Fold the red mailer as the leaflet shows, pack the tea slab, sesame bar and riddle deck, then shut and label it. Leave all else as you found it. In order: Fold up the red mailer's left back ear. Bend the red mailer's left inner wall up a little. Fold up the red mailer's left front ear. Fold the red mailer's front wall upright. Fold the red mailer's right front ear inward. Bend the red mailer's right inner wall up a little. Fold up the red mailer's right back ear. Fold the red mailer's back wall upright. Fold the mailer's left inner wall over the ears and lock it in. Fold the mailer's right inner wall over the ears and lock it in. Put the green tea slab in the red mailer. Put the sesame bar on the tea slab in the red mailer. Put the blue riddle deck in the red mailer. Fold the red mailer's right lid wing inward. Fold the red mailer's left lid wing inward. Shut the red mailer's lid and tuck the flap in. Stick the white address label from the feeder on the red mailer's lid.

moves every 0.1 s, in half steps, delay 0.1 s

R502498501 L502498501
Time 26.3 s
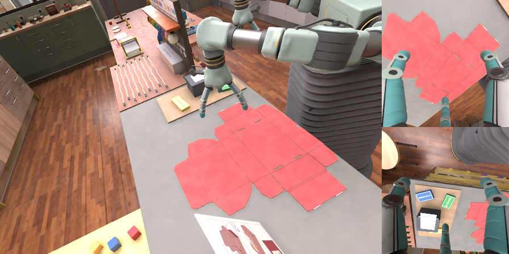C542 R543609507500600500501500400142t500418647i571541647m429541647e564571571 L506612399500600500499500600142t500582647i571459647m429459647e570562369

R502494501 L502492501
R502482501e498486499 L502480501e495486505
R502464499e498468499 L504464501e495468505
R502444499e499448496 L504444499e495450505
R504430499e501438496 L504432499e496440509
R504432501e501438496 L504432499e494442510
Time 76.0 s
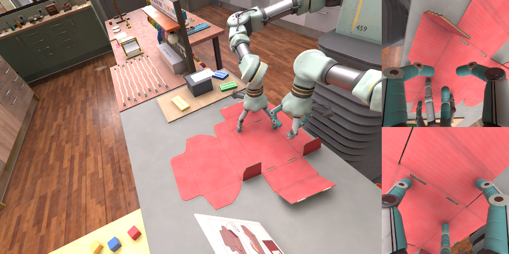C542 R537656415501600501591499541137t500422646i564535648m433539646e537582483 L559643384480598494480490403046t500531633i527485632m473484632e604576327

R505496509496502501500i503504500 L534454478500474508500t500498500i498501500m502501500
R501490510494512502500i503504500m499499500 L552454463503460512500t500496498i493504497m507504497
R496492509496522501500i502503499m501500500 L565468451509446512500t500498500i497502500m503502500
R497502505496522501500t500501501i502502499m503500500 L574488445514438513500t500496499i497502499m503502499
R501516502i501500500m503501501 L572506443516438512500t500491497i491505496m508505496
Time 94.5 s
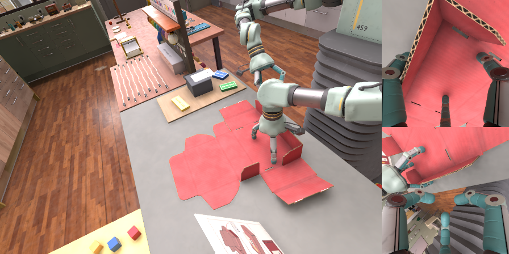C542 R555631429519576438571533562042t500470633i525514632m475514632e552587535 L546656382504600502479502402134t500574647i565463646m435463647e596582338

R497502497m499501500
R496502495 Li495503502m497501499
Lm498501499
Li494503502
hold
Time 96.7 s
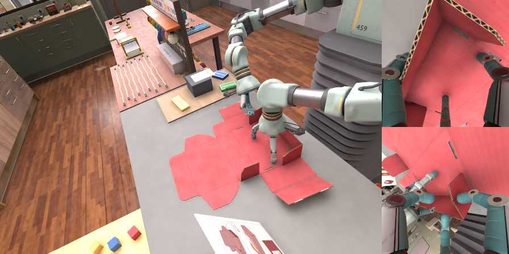C542 R539642410520576439571532562047t500469632i528516633m473516632e544594515 L546656381504600502479502402133t500574646i564463646m435462646e596582338

R542498447
R547498460i499499500 Li495503503
R547500473i498499500 Lm504504502
R537500484
R524500489i498500500
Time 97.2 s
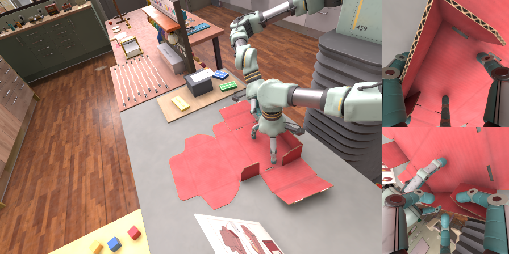C542 R546642402519576438571532562047t500469632i528514633m473516632e542595508 L546656381505600501479502402134t500574646i566462646m434463646e596582338

R511500495 Lt500489502m505504502
Ri498501500 Li492505503
hold
Ri498502500 Li491505503m506504503
Lt500489503
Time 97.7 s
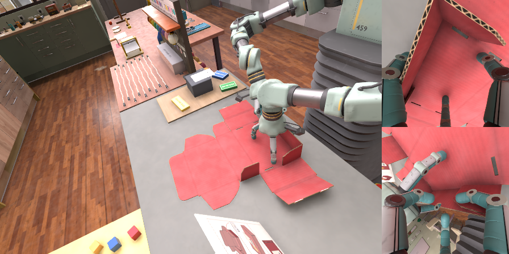C542 R549642401519576438571532562046t500469632i527515633m473516632e542596507 L546656381505600502479502402134t500574646i565462647m434463646e596582338

R496500501
R473500514i499501500
R446500531i500501500 L508536498i492505502m507505502
R430494564i500501500
R432486593 Lt500489502
R447476616502500501500i501500500
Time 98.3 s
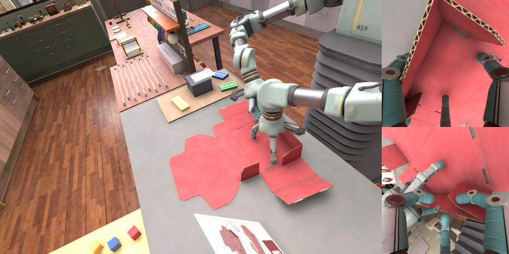C542 R543642405520576438571532563046t500469632i526516633m473516632e543594510 L546656381504600501479502402132t500574647i562464647m435463647e596582338

R459472625509500502500 Li495503502m508505502
R458486621522498506500
R448506614538498510500 Li496502502
R435530605550500516500
R429544598557500518500 Lt500488502i496502502
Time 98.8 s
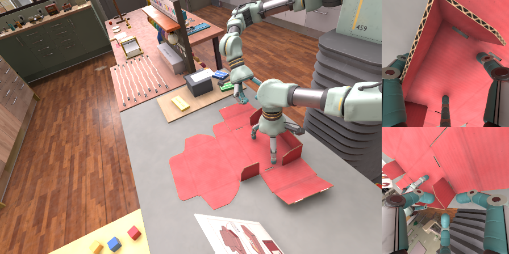C542 R533639429517582446570529565046t500469632i527516633m473516632e547587526 L546656382504600501479502402132t500574647i563464647m435463646e596582338

R432558587554500516500 Lm509505503
R443568571549500514500
R462578543534500510500 Lm509506503
R480582518521500507500
R496564495 Li495503503m510506503
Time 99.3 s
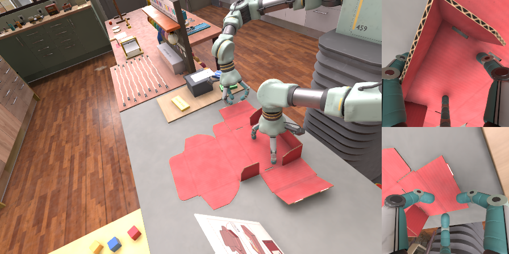C542 R520651447508597476568512572046t500469632i527516633m473516632e544582523 L545656381504600501479502402133t500574647i564463646m435462646e596582338

R504538482
R505514480
R505502480 Li493504503m510507503
R504494484 Li492504503
R503482489 Li491505503m511507503
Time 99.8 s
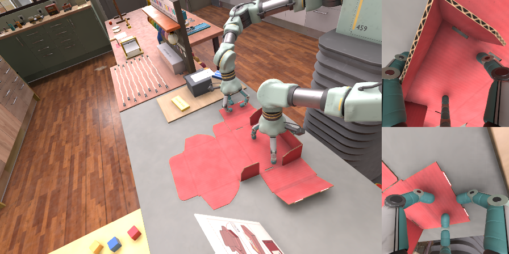C542 R520659445506598481568510573046t500469632i527516632m473516632e544585519 L545656381504600502479502402135t500574646i566462646m435462646e596582338

R503472489
R503462489i497498500 Li491505503
R504454484
R506450478i495497499
R510448468i494496498 Li492504503m512507504
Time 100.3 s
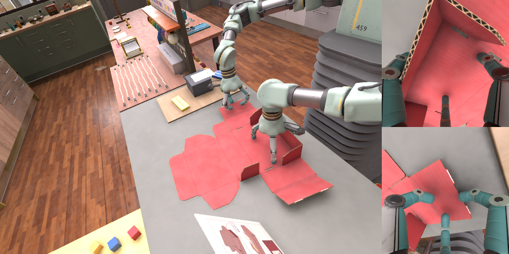C542 R520654444506598481568510573049t500469632i531518634m473516632e543583518 L545656382504600502479502402133t500574646i565463646m435463646e596582338

R512448459i492495497
R516454450i490494496 Lt500487503
R518460443i488493495 Li492504503m512507503
R519470441
R519482441i488492496
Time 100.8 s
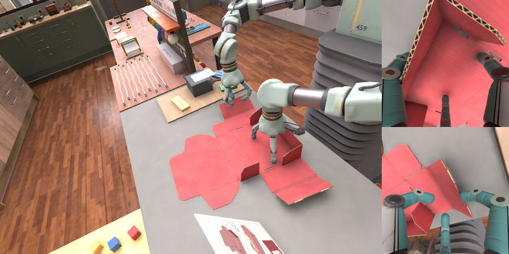C542 R522644438506598481568510573050t500469632i532519633m473516632e541578515 L545656382504600502479503402132t500574647i564463647m435463647e597582338

R515494455i491494499
Ri496497501 Lm513507503
Ri499500503
Ri502501504
Ri504503504 Li492503502
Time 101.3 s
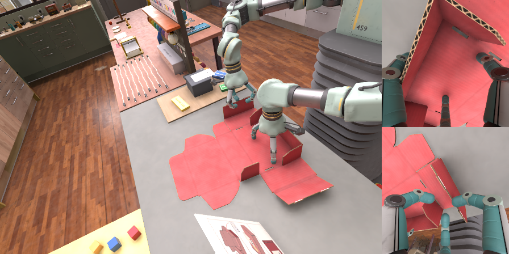C542 R524642431506598481568510573040t500469632i519511628m473516632e539578509 L545656382504600502479502402132t500574647i564463647m435463647e596582338

Ri506504505 Lm513507502
Ri507504505 Lm514507502
Ri508505505
Ri508505505 Lt500488502i494503503
Ri508505505 Li495503503m511506503
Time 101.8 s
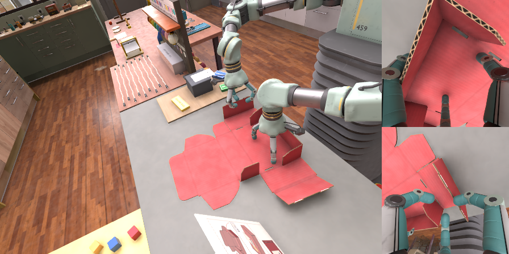C542 R524641431506598480568510573043t500469632i522513630m473516632e539578509 L545656381504600501479502402129t500574647i562464647m437464646e596582338

Ri508504505
Ri508504505 Lm509505503
Ri507504506
Lm508504503
Ri506503506 Lm507504503
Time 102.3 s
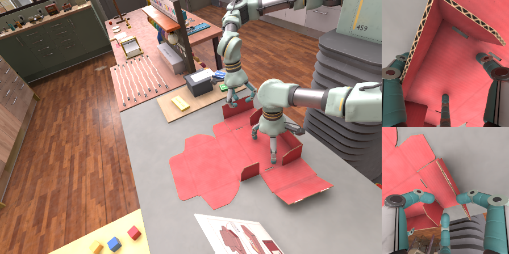C542 R524641431506598481568510573046t500469632i527516631m473516632e539577509 L545656381504600502479503402130t500573647i565462647m439465647e597582338

Li493505502
R498506501 Lm506503502
R484498517 Lt500489502
R462490527i505502505 Lm505502502
R424488510i504501504 Lm504502501
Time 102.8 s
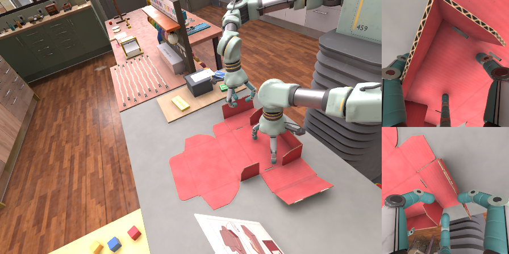C542 R524641431506598481568510573048t500469632i528517633m473516632e539577509 L545656381504600502479503402128t500573647i562463647m439465648e597582337

R391492482i499498499 Lt500490501i496504502
R375502453i495497496 Lm503502501
R382522439 Lm502501501
R417556438 Lt500491502i496503502
R457588441i498499499 Lm501501501
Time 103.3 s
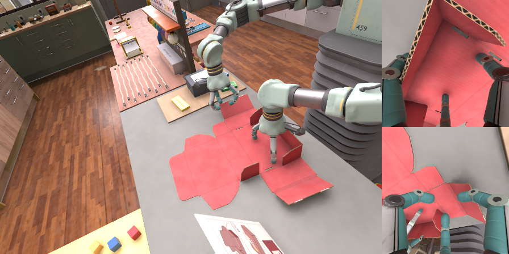C542 R505640428507598480568510573047t500469632i529516634m473516632e537576499 L545656381504600502479503402128t500573646i563463647m439464647e597582337

R487606454 Lt500492502
R503598464 Lm500500501
R507566471 Lt500493502m499500501
R508534475
R506512478 Lm498499501
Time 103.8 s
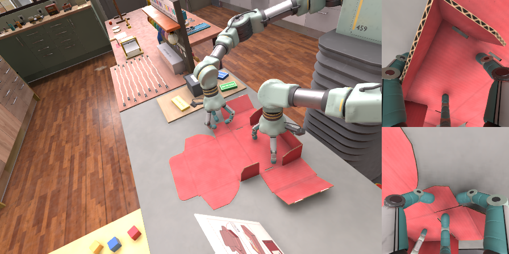C542 R500658419507598480568510573046t500469632i527515633m473516632e537586485 L545656381504600502479503402129t500573646i564463647m439465647e597582337

R504502482 Lt500494502
R504492484 Lm497498500
R505482486 Lt500494502
R505470486 Lt500494502i496503502m496497499
R504460484i495497499 Lt500495502m495497499
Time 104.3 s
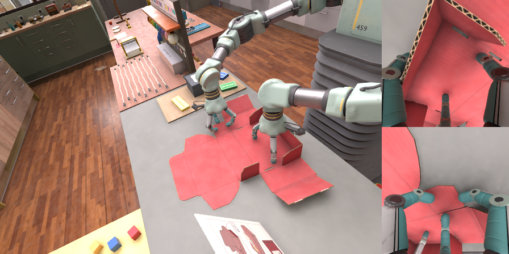C542 R500658417506598481568510573049t500469632i531518634m473516632e538586483 L545656382504600502479503402129t500573647i563463647m439465648e597582337

R507454479i493495498 Li496503502m495496499
R509450473i491494497 Lm494496499
R513450463i490493496 Lt500496501i496503502
R515452455i489493496 Lt500497501m493495498
R517460448i488492495
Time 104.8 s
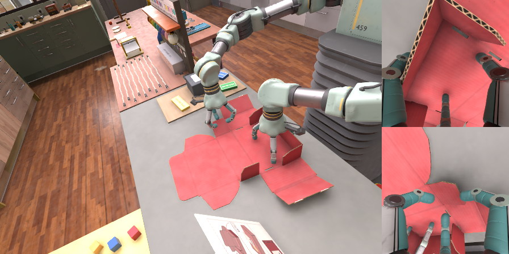C542 R501649414506598481568510573051t500469632i533519635m473516632e537581482 L546656382504600502479503402129t500573647i564463647m439465648e597582337

R519472441i487493496 Lt500497501m495495498
R523490432495498497500i488493497
R525508425490500494500 Li495502501
R525520425481500493500i499499503 Lt500497501i495501501m500499500
R524528427477500492500i504502506 Lm501500500
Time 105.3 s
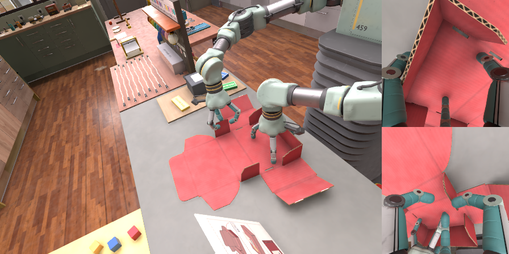C542 R504643403506598479567511573038t500469632i517509625m473516632e537578474 L546656382505600501479501402135t500574647i565464647m432461645e596582338

R523534432471500491500i508504507 Lm502500501
R520534437468500490500i507504505 Lm503501501
R517540448470500489500i507504503 Lm503502502
R512540461475500492500i506504502 Lm504502502
R506530478i504503501 Lm505503502
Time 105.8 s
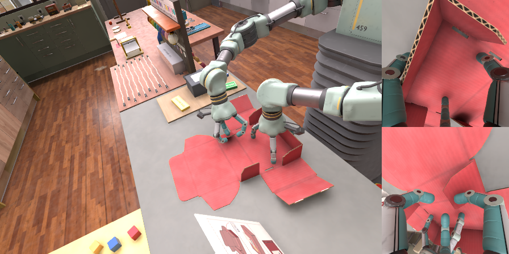C542 R509649389513592462568520570044t500469632i525513633m473516632e539588470 L546656382505600500479501402135t500574647i564464647m432460645e596582338

R503516489491500498500 Li496501502m506503502
Ri502502500 Lm506504502
Ri501501500 Lt500497500m507505502
Lt500498500i495502501m506504502
Lt500494501i491505502m511507503
